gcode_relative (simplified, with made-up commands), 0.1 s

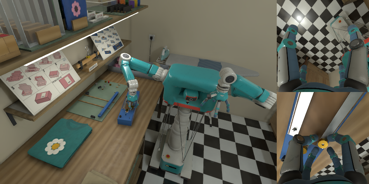R 282 -423 911, -1 0 -100, 11 99 0, 33, tips 0 -23 123, 22 0 123, 0 23 123, -23 0 123. L 399 131 1164, 1 0 -100, 0 -100 0, 126, tips 0 73 123, 73 0 123, 0 -73 123, -73 0 123. Base. Camera 1228 -87 1773, -78 -24 -58, -32 95 4

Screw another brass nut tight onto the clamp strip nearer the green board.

T1 G91 G1 X0.6 Y-0.4 Z6.5 A0.0 B0.0 C0.0 S35.7
